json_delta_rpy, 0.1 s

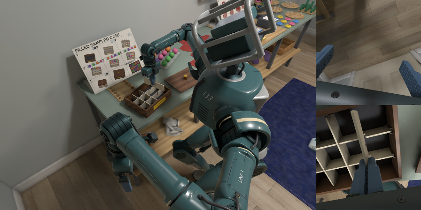R 314 -349 110, -7 5 -100, -69 -73 1, 2. L 408 274 268, 0 0 -100, 0 100 0, 110. Base. Camera 314 570 842, -2 -70 -71, -100 6 -4

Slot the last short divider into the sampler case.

{"right": {"position": {"x": 0.7, "y": -0.5, "z": -4.3}, "grip": 0.00}}
